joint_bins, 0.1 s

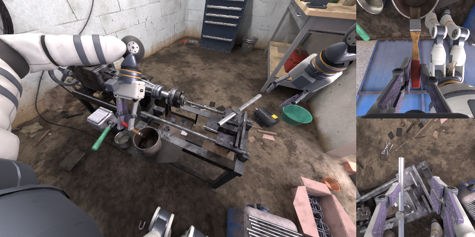R joints 140 24 51 71 116 55 67, 606 -161 307, 32 11 -94, -45 -86 -25, 60. L joints 120 63 77 106 -59 -106 52, 278 289 270, -61 -9 -79, 13 -99 1, 17. Torso joints 369. Camera 139 32 599, 56 26 -78, 43 -90 0

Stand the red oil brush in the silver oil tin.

128 128 128 128 128 128 128 128 139 131 110 115 128 120 110 0 128
